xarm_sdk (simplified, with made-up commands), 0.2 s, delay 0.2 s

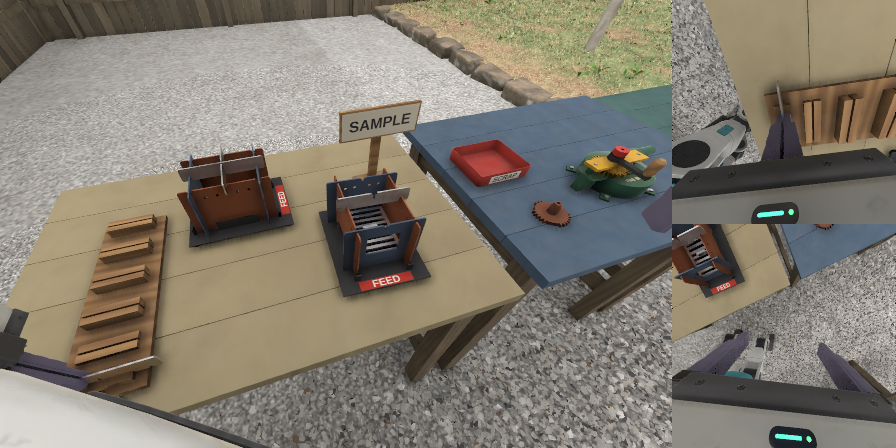R 394 -286 1170, 0 0 -100, 0 -100 0, 128. L 154 459 840, 11 -17 -98, 84 54 0, 2. Head 15 48. Camera 146 20 1353, 65 17 -74, 26 -97 0
right.set_servo_cartesian([393.6, -285.6, 1169.6, 180.0, 0.0, -0.1])
right.set_gripper_position(850)
left.set_servo_cartesian([153.5, 458.9, 839.8, 179.9, 11.8, 122.7])
left.set_gripper_position(15)
head.move(15.0, 47.9)

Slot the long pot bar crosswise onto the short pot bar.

left.set_servo_cartesian([154.6, 458.3, 868.2, 179.9, 11.8, 122.7])
left.set_gripper_position(0)
